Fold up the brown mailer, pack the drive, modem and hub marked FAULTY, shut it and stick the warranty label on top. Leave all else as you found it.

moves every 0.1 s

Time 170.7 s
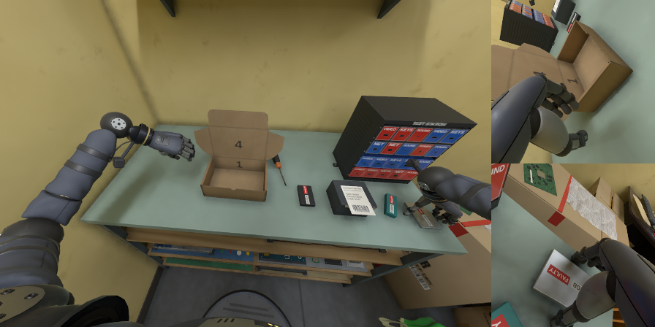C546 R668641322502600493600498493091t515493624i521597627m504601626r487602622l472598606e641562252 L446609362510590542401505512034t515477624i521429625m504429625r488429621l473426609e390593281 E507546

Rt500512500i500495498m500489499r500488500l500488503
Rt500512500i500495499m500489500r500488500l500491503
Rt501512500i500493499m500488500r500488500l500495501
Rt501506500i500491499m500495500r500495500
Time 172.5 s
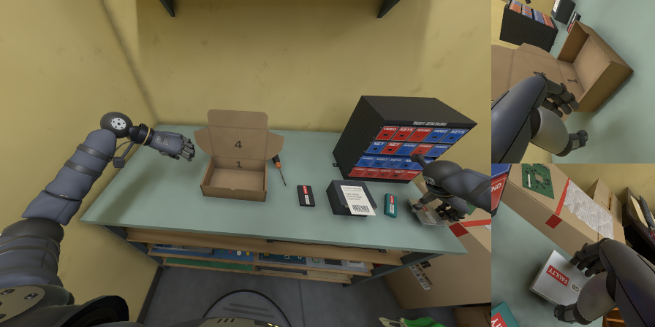C546 R667635322502600492600498493065t515507625i521587626m504587625r487581622l473584610e641561250 L445609362510590542401505512034t515477624i521429625m504429625r488429621l473426609e389593281 E507546

R477455505
R470462506
R478478505
R492492502
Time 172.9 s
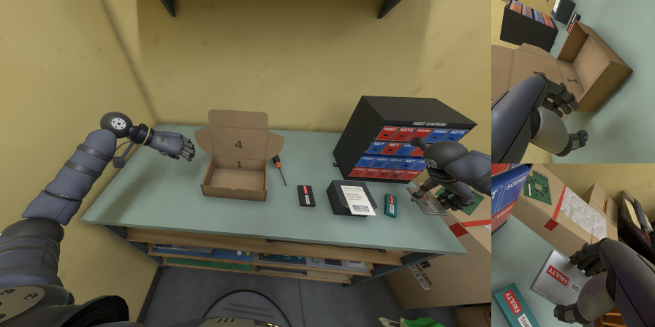C546 R657619324502600493600497493065t515507625i521587626m504587625r487581622l473584610e642558250 L446609362510590542401505512034t515477624i521429625m504429625r488429621l473426609e390593281 E507546

hold
hold
R484486503500499500500
R469474507500497500500e499491507
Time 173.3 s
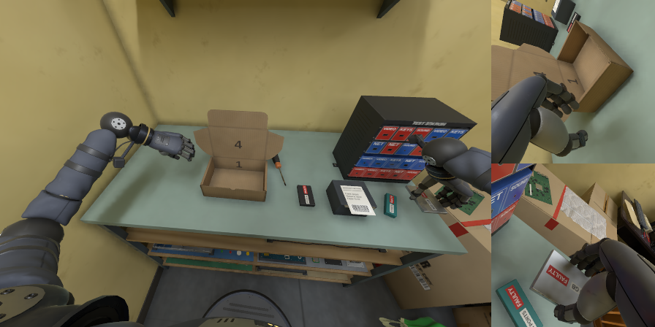C546 R653615325502600493600498494065t515507625i521587626m504587625r487581622l473584610e641557251 L445609362510590542401505512034t515477624i521429625m504429625r488429621l473426609e389593281 E507546

R464478508500491500500
R467491507500485500500
R469499506500482500500
R471501506500482500500
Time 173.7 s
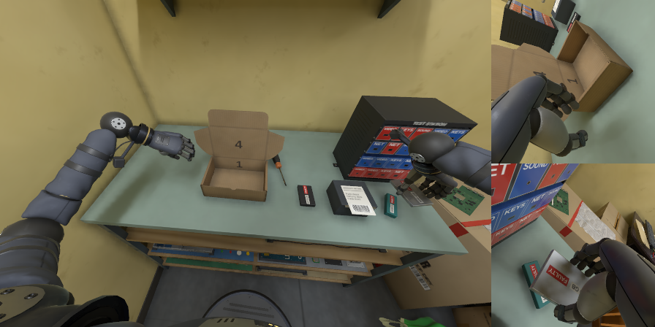C546 R639612328504600493599497516065t515507625i521587626m504587625r487581622l473584610e641555252 L446609362510590542401505512034t515477624i521429625m504429625r488429621l473426609e390593281 E507546

R470500506500481501500
R469499506500481501500t499517499i500490500
R469499506500481500500
R469500506500482500500
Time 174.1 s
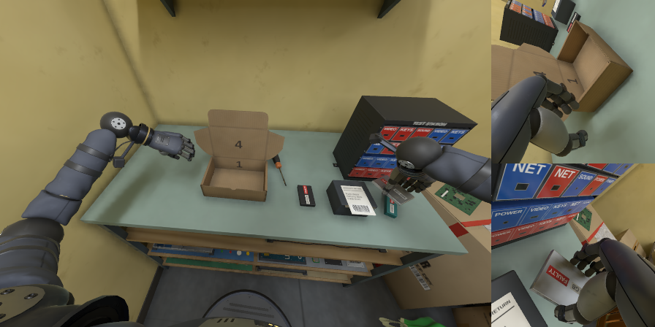C546 R626612331506600495590497543065t514507625i521587626m504587625r487582622l473584610e642556252 L446609362510590542401505512034t515477624i521429625m504429625r488429621l473426609e390593281 E507546

R469500506500482501500e499497504
R470500506500482500500e500496504
R470499506501481500500
R470499506500481500500
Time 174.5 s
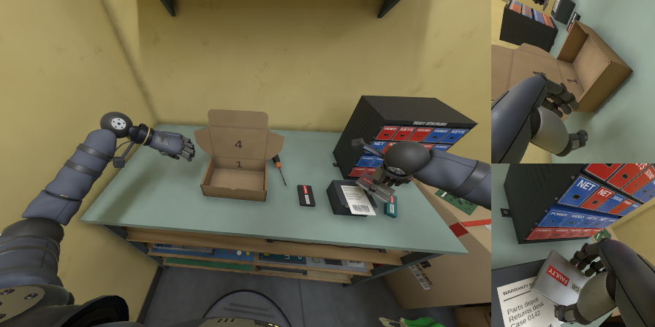C546 R615612333507600496578497563065t514507625i521587626m504587625r487582622l473584610e641555254 L446609362510590542401505512034t515477624i521429625m504429625r488429621l473426609e390593281 E507546

R470499506500482501500
R469500506500482501500
R470500506500482500500
R470499506500481500500
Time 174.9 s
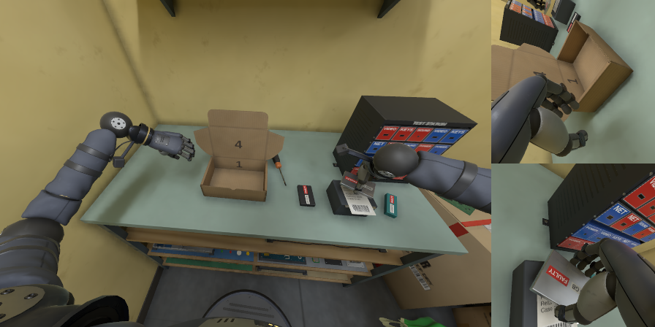C546 R600612336507600498555498584065t514507625i521587626m504587625r487582622l473584610e640555258 L446609362510590542401505512034t515477624i521429625m504429625r488429621l473426609e390593281 E507546

R470499506500481500500
R470499506501482500500e497497509
R469499506501482501500e496496510
R470499506500482501500
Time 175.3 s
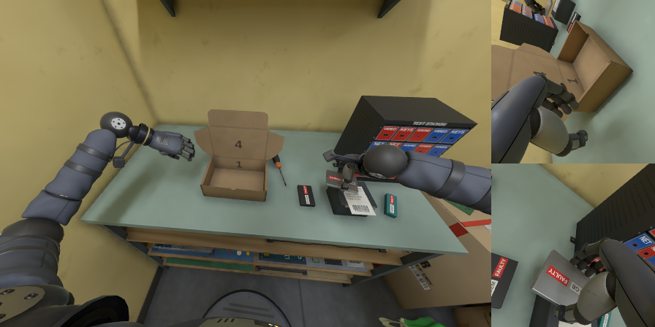C546 R587611339507600501529497596065t514507625i521587626m504587625r487582622l473584610e638555262 L446609362510590542401505512034t515477624i521429625m504429625r488429621l473426609e390593281 E507546

R470500505500481500500
R470500506500481500500
R470500506500482500500
R470499506500482500500
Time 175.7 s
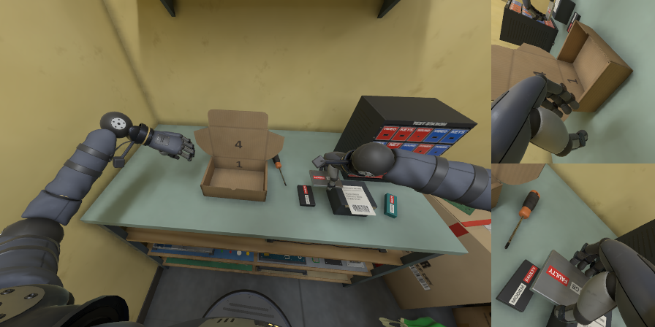C546 R574611341507600502502497600065t514507625i521587626m504587625r487582622l473584610e635555267 L446609362510590542401505512034t515477624i521429625m504429625r488429621l473426609e390593281 E507546

R470499506500481501500
R470499506500481501500t501517499e493498513
R470499506500482500500e491497516
R470499506501482500500e491498515
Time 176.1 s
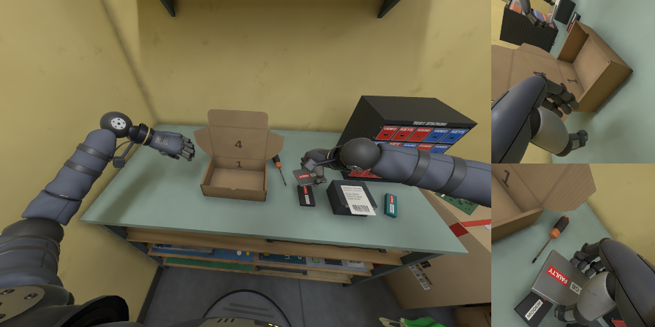C546 R561611344506600504474498597065t514507625i521587626m504587625r487582622l473584610e632554273 L446609362510590542401505512034t515477624i521429625m504429625r488429621l473426609e390593281 E507546

R470500506501482500500e491499515
R470500506500482500500e490499516
R469500506500481501500e488499517
R468500506500481501500e486499518
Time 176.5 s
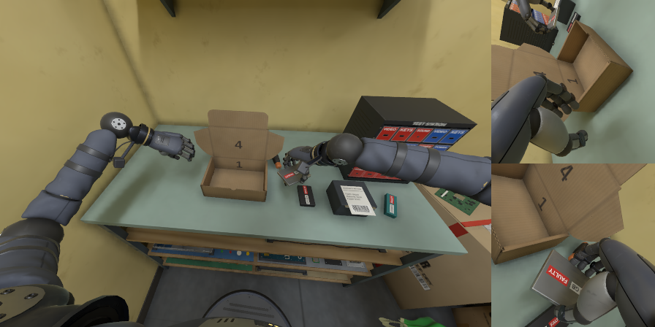C546 R547612347504600506448497586065t514507625i521587626m504587625r487582622l473584610e627554280 L446609362510590542401505512034t515477624i521429625m504429625r488429621l473426609e390594281 E507546

R467500506500482500500e484499520
R465501507500482500500e481499521 Le499500500
R464501507500482501500
R465501507500482501500
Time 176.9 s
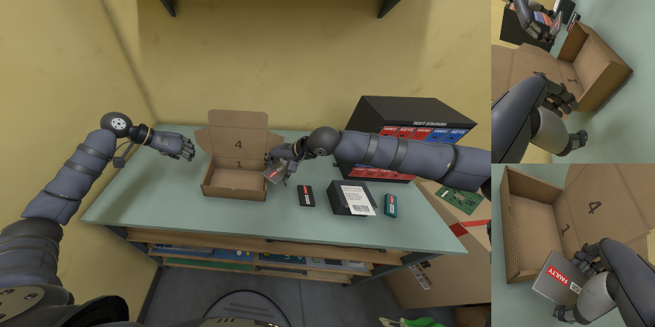C546 R532612350503600506427497569065t514507625i521587626m504587625r487582622l473584610e619554289 L446609362510590542401505512034t515477624i521429625m504429625r488429621l473426609e390593281 E507546

R465500507501481500500
R465501507501481500500
R465501507500482500500
R465501507500482500500
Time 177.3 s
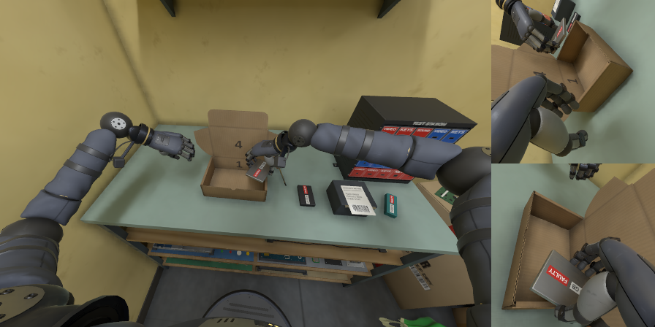C546 R519613352501600507413497549065t514507625i521587626m504587625r487582622l473584610e608556297 L446609362510590542401505512034t515477624i521429625m504429625r488429621l473426609e390593281 E507546

R465501508501481500500e469507518
R465502507500481500500e467507517
R465501507500482500500
R466504507501483501500
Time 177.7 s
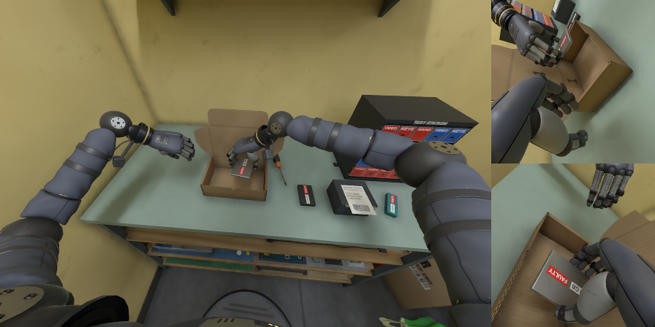C546 R503613355499600507403498523065t514507625i521587626m504587625r487582622l473584610e593559305 L446609362510590542401505512034t515477624i521429625m504429625r488429621l473426609e390593281 E507546

R476518505501487501500
R488534502500493500500
R496545501e488524500
R500549500501499500500e493524497
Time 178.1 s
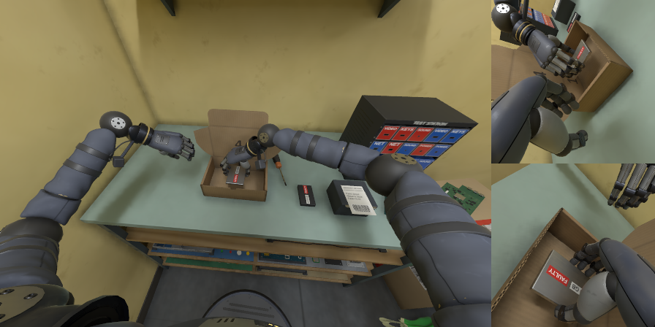C546 R496629357498600507401497511065t514507625i521587626m504587625r487582622l473584610e584569307 L446609362510590542401505512034t515477624i521429625m504429625r488429621l473426609e390593281 E507546

R501538499
R500524499
R500513501
R500509500
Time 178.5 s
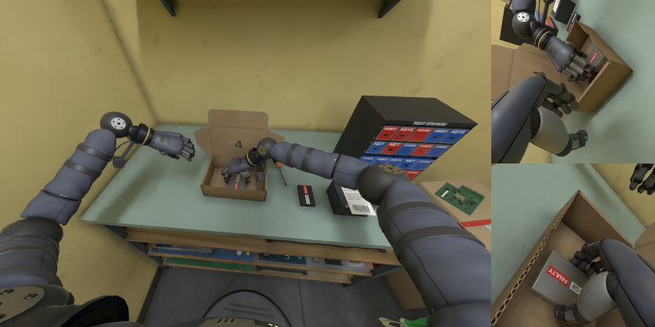C546 R496639357498600507401497510065t515507625i521587626m504587625r487582622l473584610e582576305 L446609362510590542401505512034t515477624i521429625m504429625r488429621l473426609e390593281 E507546

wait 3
R500501500t500509500i500495500m500497500r500499500
Rt499500500i500500501m500499500r500500501
Rt500498500i500502500m500502500r500502500l500502500
Rt500497500i500503500m500503500r500503500l500503500
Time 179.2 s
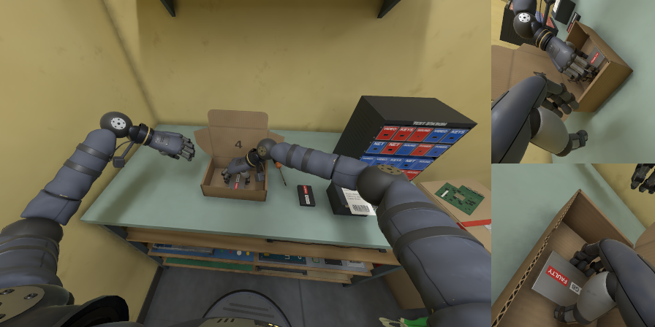C546 R496639357498600508401497510068t514505625i521588626m504588625r487581622l473585610e582576306 L446609362510590542401505512034t515477624i521429625m504429625r488429621l473426609e390593281 E507546

Rt500497500i500504500m500504500r500505500
Rt500492500i500507500m500507500r500511500l500507498
Rt501491500m500506500r500513500l500508498
R501501500t501492499i500503499l500507498
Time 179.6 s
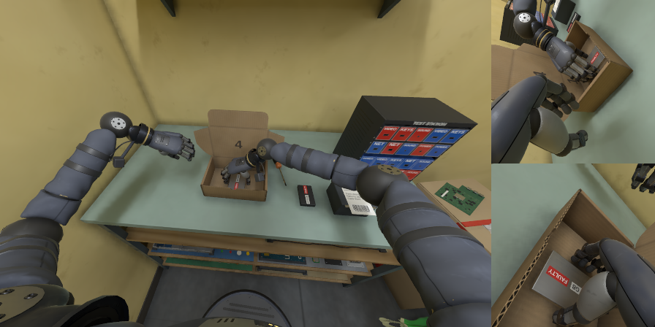C546 R496639357498600508401497510079t514500625i521594626m504594625r487590622l473591609e582576306 L446609362510590542401505512034t515477624i521429625m504429625r488429621l473426609e390593281 E507546

Rl500505498
hold
Rt501499500
Rt501500500
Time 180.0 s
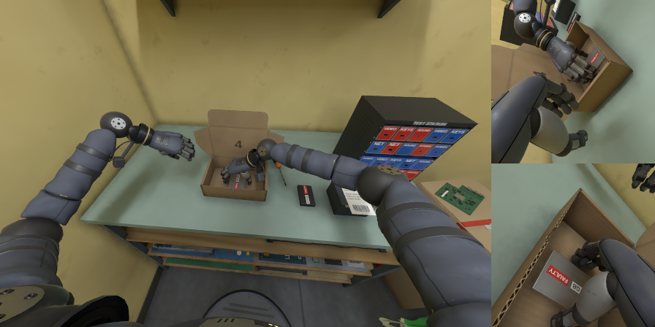C546 R496640357498600508401497510086t515494624i521596625m504596625r487597622l472597606e582576305 L446609362510590542401505512034t515477624i521429625m504429625r488429621l473426609e390593281 E507546

R500488500t501501500
R500469500
R500453500t500502500e506473505
R500450499e505470505
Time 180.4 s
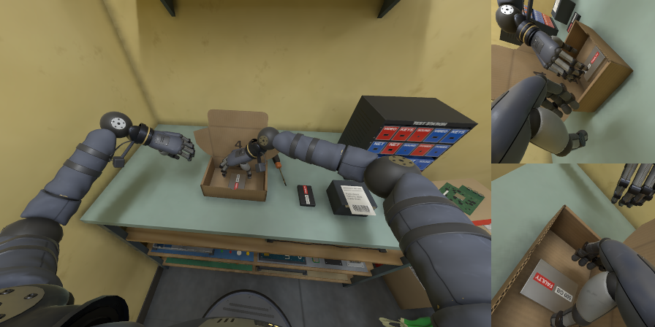C546 R496625357498600508401497510084t516496624i521596625m504596625r487597622l472597606e584570306 L446609362510590542401505512034t515477624i521429625m504429625r488429621l473426609e390593281 E507546

R508457498
R520471495
R534485493
R544495490
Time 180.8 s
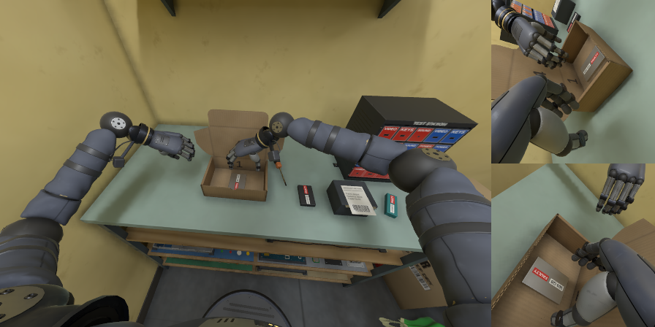C546 R504615355498600508401497510084t516497624i521596625m504596625r487597622l472597606e593563305 L446609362510590542401505512034t515477624i521429625m504429625r488429621l473426609e390593281 E507546

R549500489e540499481
R549502488499499500500e538499479
R548501488e536501477
R548501489e534503475
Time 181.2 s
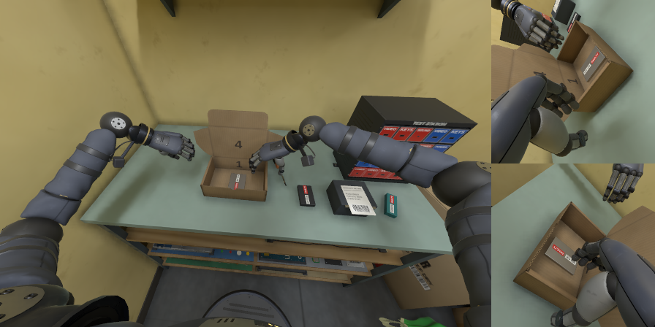C546 R525615351497600508401497510084t516497624i521596625m504596625r487597622l472597606e610563296 L446609362510590542401505512034t515477624i521429625m504429625r488429621l473426609e390593281 E507546

R549502489e532501474
R549502488500499500500e530500473
R549501488e528500472
R548501489
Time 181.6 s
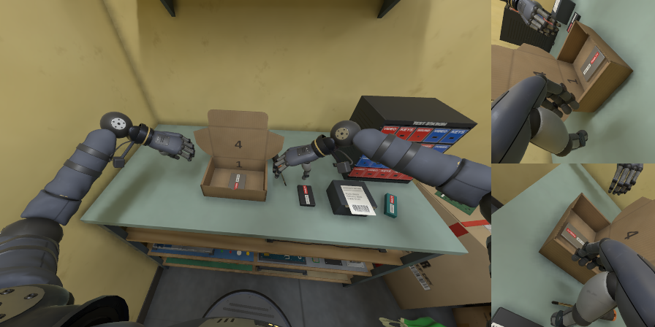C546 R549616345497600508400496509084t516497624i521596625m504596625r487597622l472597606e623564284 L446609362510590542401505512034t515477624i521429625m504429625r488429621l473426609e390593281 E507546

R548501489
R548502489
R538501491499499500500
R519501496
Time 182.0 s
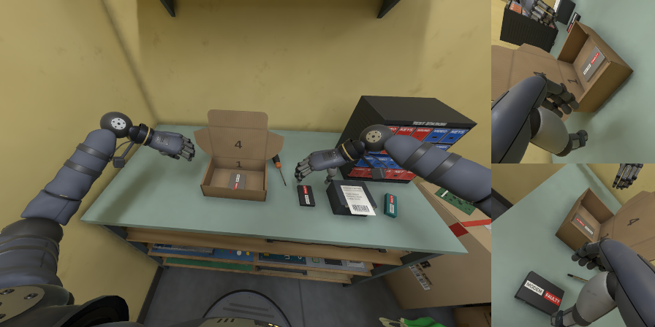C546 R565616341497600508400496508084t516497624i521596625m504596625r487597622l472597606e632564272 L445609362510590542401505512034t515477624i521429625m504429625r488429621l473426609e389593281 E507546

hold
R498500501500500499500
hold
hold
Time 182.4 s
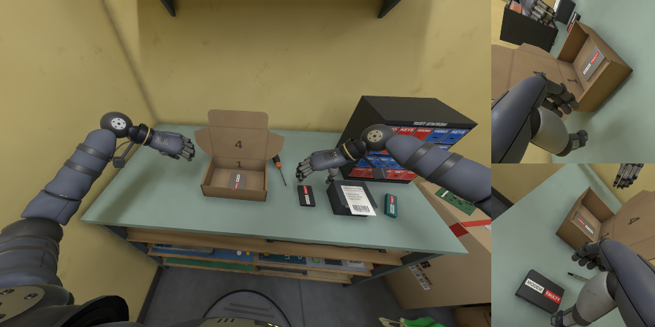C546 R566616341498600507400497508084t516497624i521596625m504596625r487597622l472597606e632564272 L446609362510590542401505512034t515477624i521429625m504429625r488429621l473426609e390593281 E507546

R500519501t499503500i500498500m500498500r500498500l500498501e498505502
R500538502e496512503
R500547502m500499500e495517503
R500544502e495517502
